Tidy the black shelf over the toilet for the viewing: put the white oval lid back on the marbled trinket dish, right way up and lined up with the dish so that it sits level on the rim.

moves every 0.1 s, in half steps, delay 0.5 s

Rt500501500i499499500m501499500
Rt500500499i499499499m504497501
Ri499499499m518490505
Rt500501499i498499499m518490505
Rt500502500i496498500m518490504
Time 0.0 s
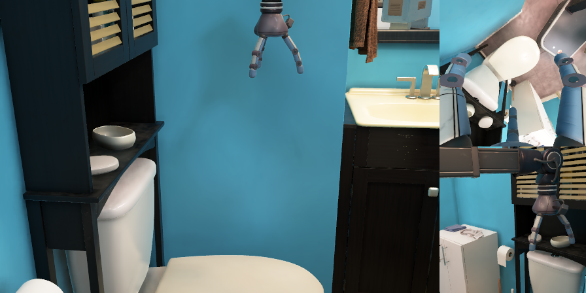C519 R534563600500600500533500406142t500418647i571541647m429541647e553501584

Rt500503500i495497500m518490502
Rt500504501i494497501m518490501
Rt500505500m518490499
Rt500507500m518490498
Rt500508500m517490497
Rt500507500m517490496
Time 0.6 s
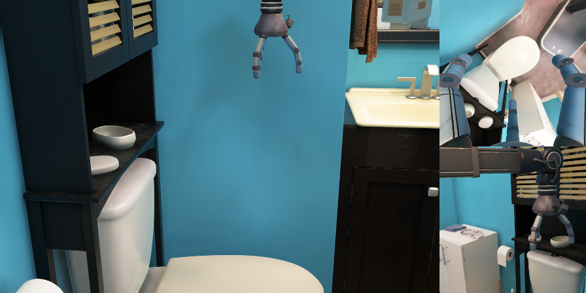C519 R534563600500600500533500406128t500420646i567538646m449530652e553501584

Rm514491496
hold
Rm505497498
hold
Rt500499501
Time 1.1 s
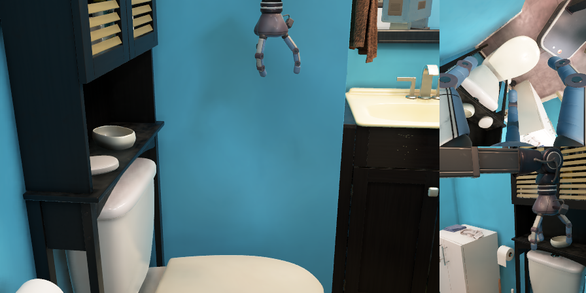C519 R534563600500600500533500406096t500431646i562536647m477513650e554501584

R486500491499502504500
R464500481500504510500t500498500
R435498465498506519500t500499500
R411496451496508527500
R394492440493510533500
R387488433492512535500
R385484429489514535500
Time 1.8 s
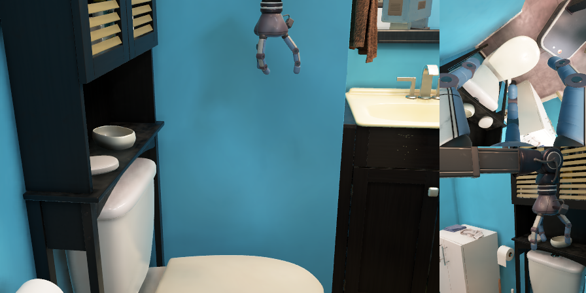C519 R534563599500600500533500406088t500432647i562536647m486508647e553501584

R386482428487516535500
R387478426485516534500
R390474426482516535500
R390470423482516535500
R393468423481516533500
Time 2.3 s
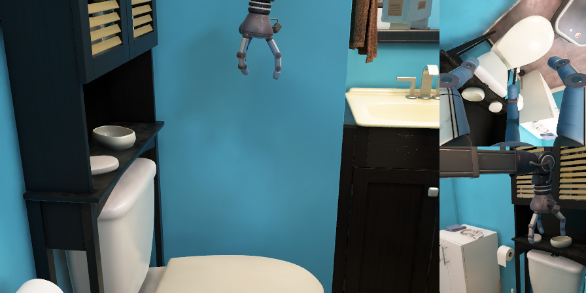C519 R517562590483599498528502404088t500431647i562536647m486508647e548501577

R394464421479518532500
R395462420476518532500
R397458421473518533500
R398454419472518531500
R400452421470520530500
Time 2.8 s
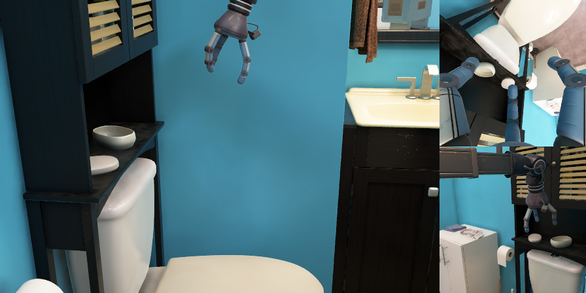C519 R495558576461592491517498402088t500431647i562536647m486508647e540501568

R401450419469520529500
R407450424467518528500
R419452431470516524500
R435458444474514520500
R450466457477512515500
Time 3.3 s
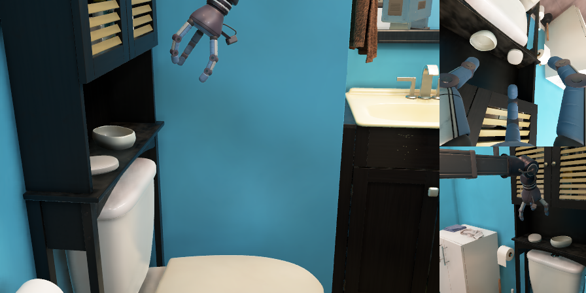C519 R472549558439578483506483402088t500431647i562536647m486508647e531501557

R466476469484508510500
hold
hold
hold
hold
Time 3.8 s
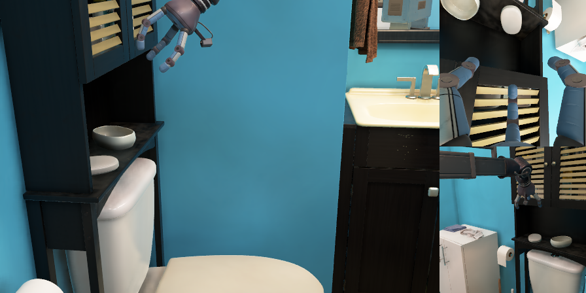C519 R455540545426563477499465406088t500431647i562536647m486508647e524501549

hold
R500502500
R499510502e500510500
R499520502e500520500
R500534500e500534500
R500546500e501546498
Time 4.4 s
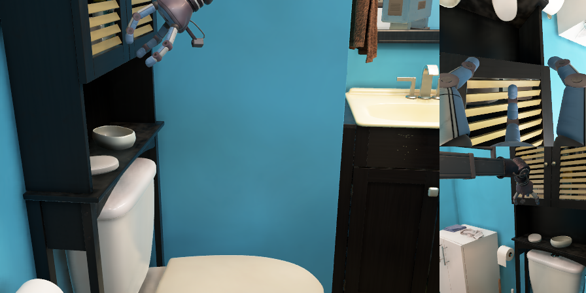C519 R452538542423559476498459409088t500431647i562536647m486508647e523501548

R500558500e498554499
R500568500e497560497
R500574500e494562498
R500574500e496562499
R500570500e498562499
R500572500e498562499
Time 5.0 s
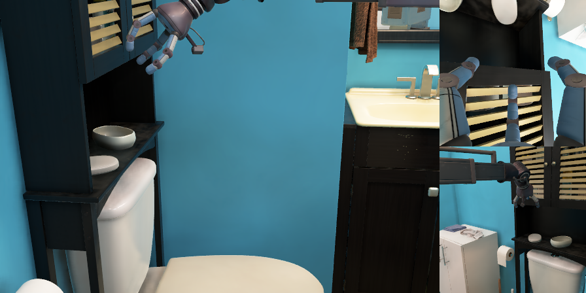C519 R452543542423559476498460409088t500431647i562536647m486508647e522505548

R500570500e498562499
R500570500e498562499
R500568500e500562500
R500568500e500562500
R500568500e500562500
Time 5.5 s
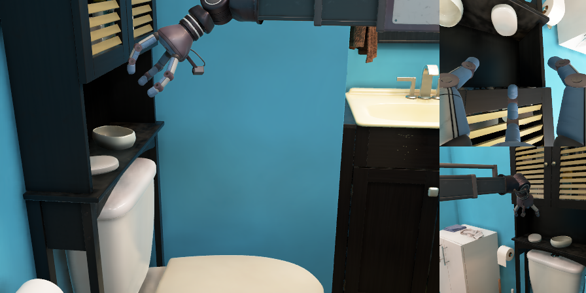C519 R452557542424560476497460408088t500431647i562536647m486508647e522520548

R500568500e500562500
R500570500e498562499
R500568500e500562500
R500570500e498562499
R500570500e498562499
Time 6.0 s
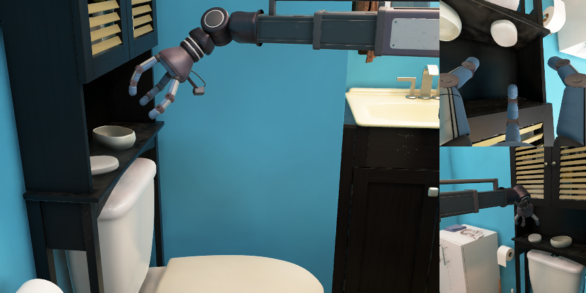C519 R452569542424560476497460408088t500431647i562536647m486508647e522530548

R500568500e500562500
R500568500e500562500
R500568500e500562500
R500568500e500562500
R500564500e501562498
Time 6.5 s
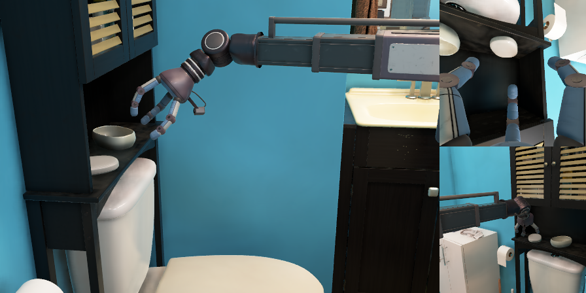C519 R452581542424560476497460408088t500431647i562536647m486508647e522543548

R500556500e504562501
R500544500e504550501
R500530500e503534500
hold
hold
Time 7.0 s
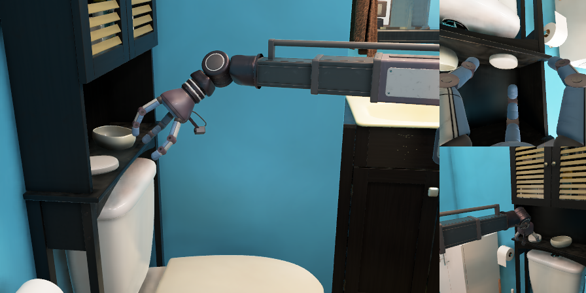C519 R452594542424560476497460408088t500431647i562536647m486508647e522555548

hold
hold
R480496502500498503500
R459492503499496504500
R431486506498492509500
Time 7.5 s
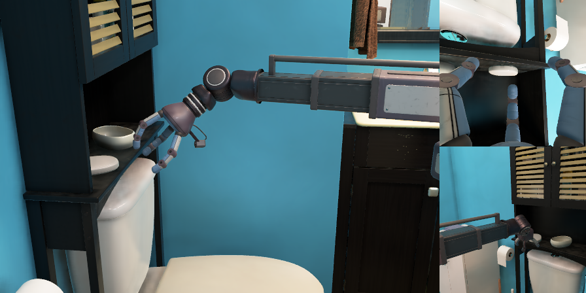C519 R452601542423559476498460409088t500431647i562536647m486508647e522564548

R414482507497490510500
R411480508497490510500
R417482507497492510500
R431484506496494507500
R448488504496494507500
R467492502
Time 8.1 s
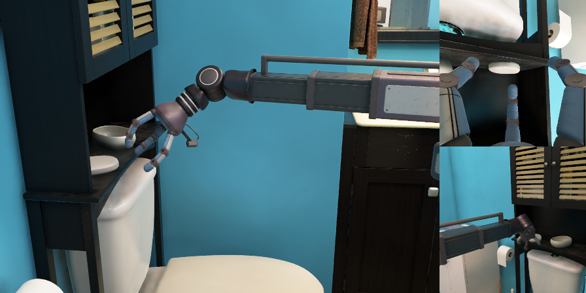C519 R445599542422557474501459409088t500431647i562536647m486508647e518564549

hold
hold
hold
hold
R484508495501500496500
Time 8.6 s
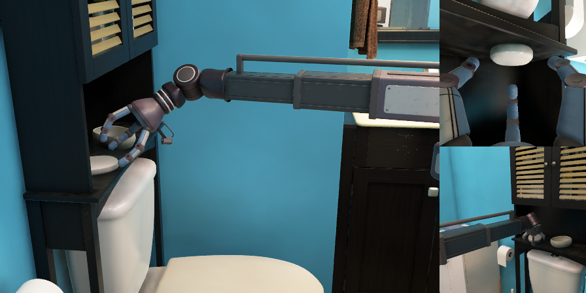C519 R431596543420552468508457410088t500431647i562536647m486508647e504564554

R470516489504500493500
R454524483504500488500
R447526480506500487500
R450526480506500487500
R455522482504500488500
R466518488505500491500
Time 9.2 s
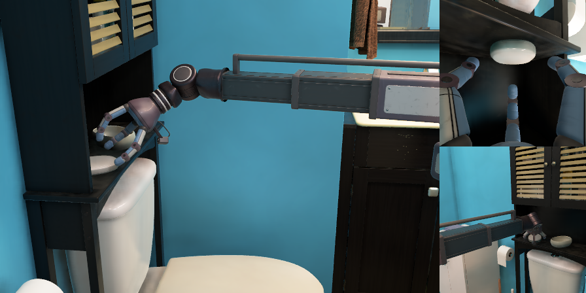C519 R429596543421552468509457410088t500431647i562536647m486508647e502564555

R475512490504500493500
hold
hold
hold
hold
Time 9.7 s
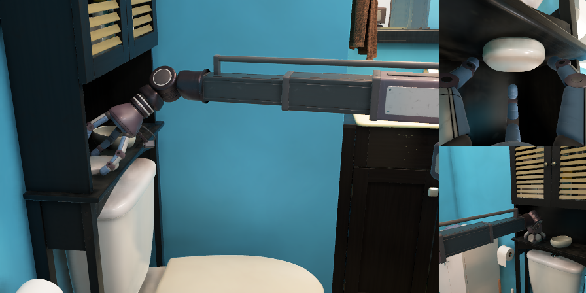C519 R420601539426559470505460409088t500431647i562536647m486508647e490564551

Rt500512500i490494502
Ri488493502
Rt500511500i488493502
Rt500506499i488493501
Rt500506499i488493500
R500500500t500509499i489492500
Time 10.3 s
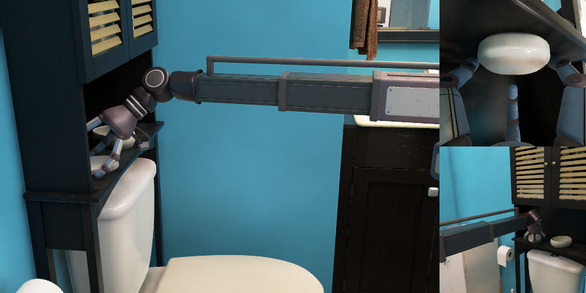C519 R417602538427562470504461408088t500431647i562536647m486508647e486564550

Rt500512499i490491500
Rt500515499i491489500
Rt500516500
hold
hold
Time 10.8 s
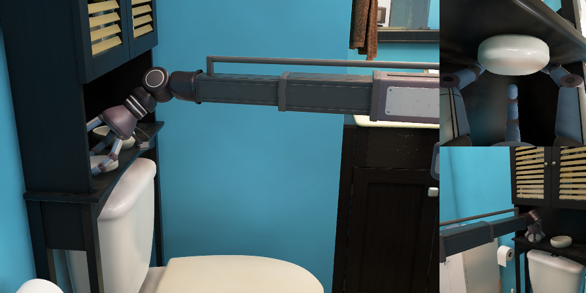C519 R417602538427562470504461408071t500442646i548530649m486508647e486564550

R500494500
R500482500e499482502
R500464500e499466502
R500452500e499452502
R500450500e500450503
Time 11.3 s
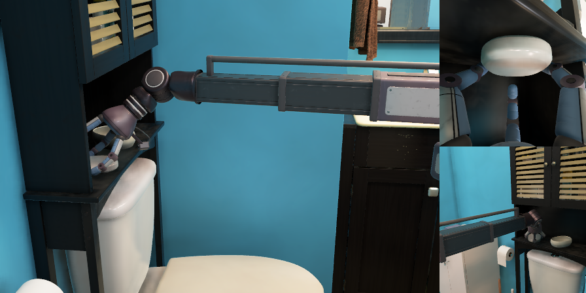C519 R417602538427562470504461408070t500447646i550533649m486508647e486564550

R500462500e499462502
R500478500
hold
hold
hold
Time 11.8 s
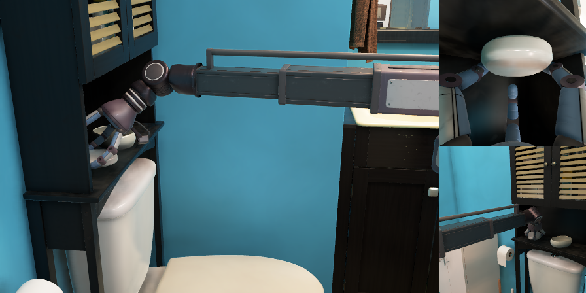C519 R417597538427562470504461408070t500448647i550533649m486508647e486560550

R504492511498506506500
R508484522495512509500
R513476541494524513500
R514474558496536515500
R516478569497544513500
R513486575499550507500
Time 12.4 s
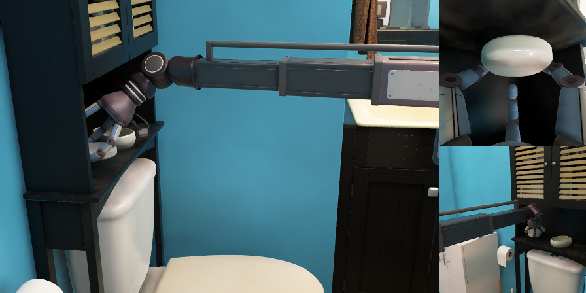C519 R417593538427562470504461408070t500448647i550533649m486508647e486556550

R512494577499552504500
R511498579500552503500
R511498579500552500500
R511498579500552500500
R511498579500552500500
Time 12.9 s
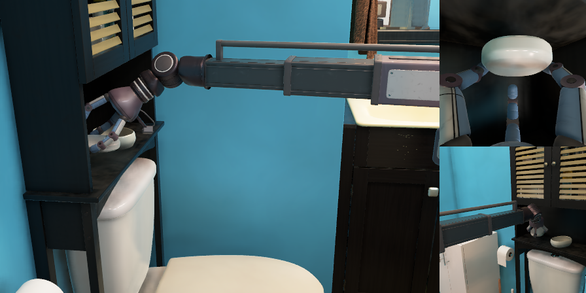C519 R419589548418555484490458410070t500448647i550533649m486508647e494556550

R509498577500552500500
R509500577500554500500
R511500576502552501500
R510500570502550501500
R509498564502544501500
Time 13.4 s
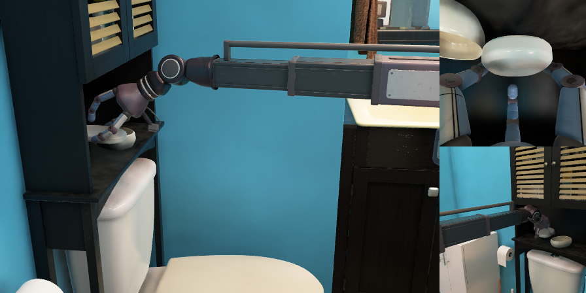C519 R421589563417554510463458417070t500448647i550533649m486508647e496555549

R507498552500536500500
R506498541500526500500
R503498525500516500500
hold
R501498506500504500500
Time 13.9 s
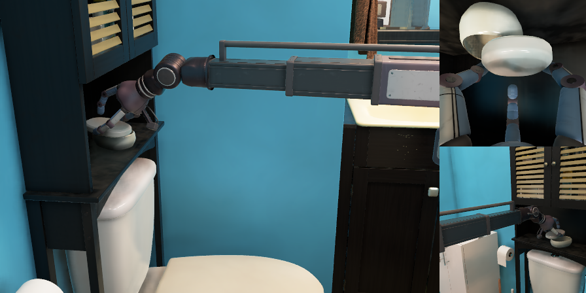C519 R423589578425554538437458435070t500448647i550533649m486508647e493556548

hold
hold
hold
R501506498497500497500
R501512498495500493500
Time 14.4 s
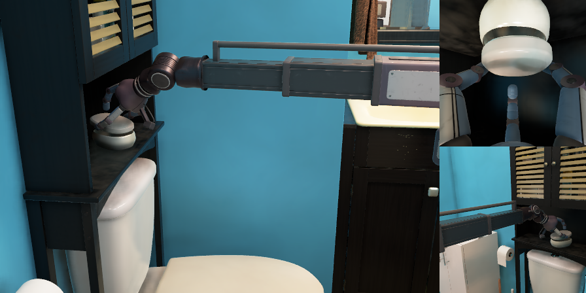C519 R424589586432554550427458446070t500448647i550533649m486508647e490556548

R500516500494500492500
R499518502494500492500
R499516502494500492500
R499514502494500492500
R499512502
R499508502497500495500
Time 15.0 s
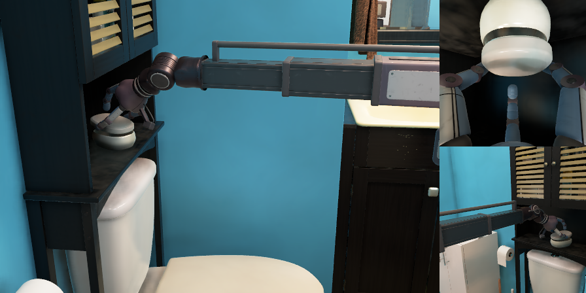C519 R424589586433555550426458447070t500448647i550533649m486508647e489556548

hold
R500502500
hold
hold
Rt500487499i506503500
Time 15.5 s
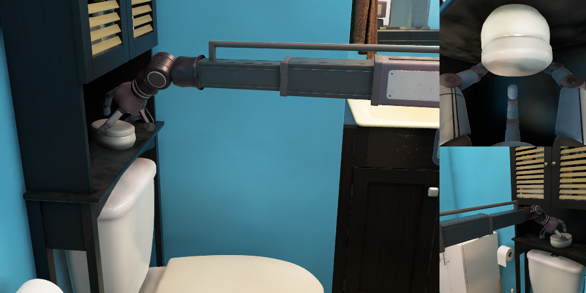C519 R424593587436560548424460449070t500448647i550533649m486508647e487556550

Rt500483498i507504499
Rt500483498i509504499
Rt500490499i509504499
R500500500t500497501i508502499
Rt500501502
Rt500503501i503499499
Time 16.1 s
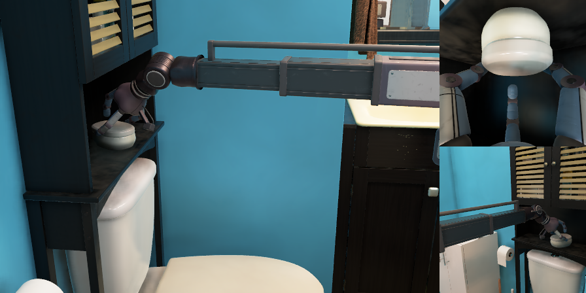C519 R424593587437561548423460449073t500444647i551534649m486508647e487556550

Rt500503501i502499499
hold
hold
R514498489
R533498475
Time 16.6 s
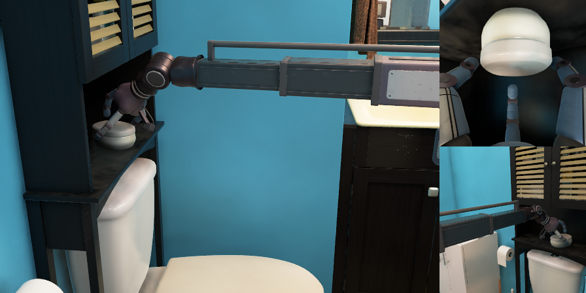C519 R424593587437561548423460449090t500431646i563538648m486508647e487556550

R557496456
R574496444502500501500
R582496438
R586496436
R581496439502500501500
R571496447
R557498459
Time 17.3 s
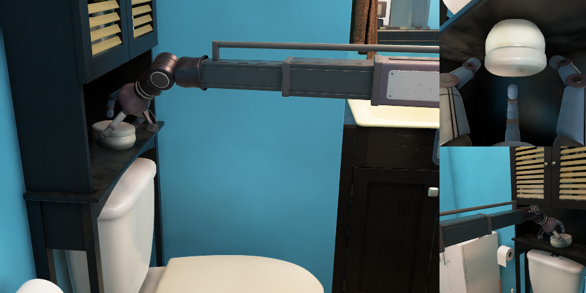C519 R428593584437561548423460449089t500433647i564537647m486508647e491556548

R542500467
R525500479
hold
R505500497
hold
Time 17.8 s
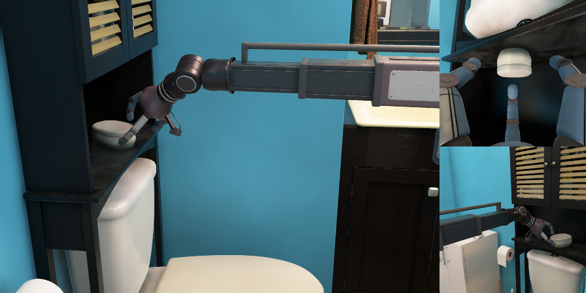C519 R444592572436560548424460449089t500433647i564537647m486508647e507555537

hold
hold
hold
hold
hold
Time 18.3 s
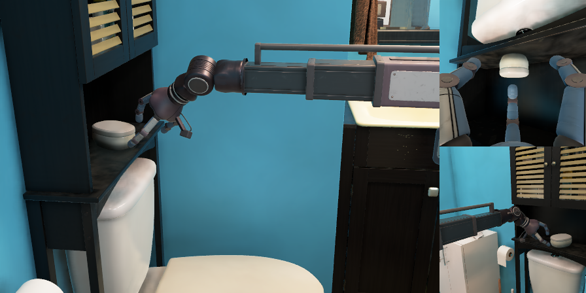C519 R449592568436560548424460449089t500433647i564537647m486508647e513555533

hold
hold
hold
hold
hold
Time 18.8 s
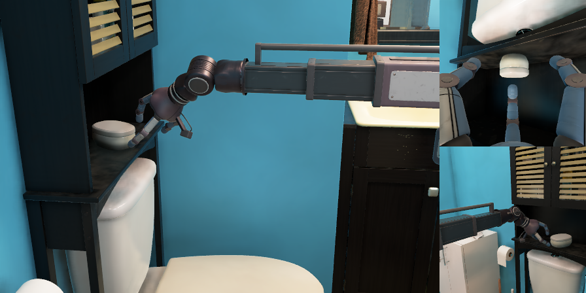C519 R449592568436560548424460449089t500433647i564537647m486508647e513555533

hold
hold
hold
hold
hold
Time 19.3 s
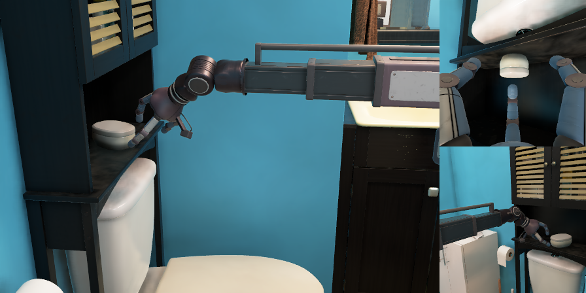C519 R449592568436560548424460449089t500433647i564537647m486508647e513555533

done
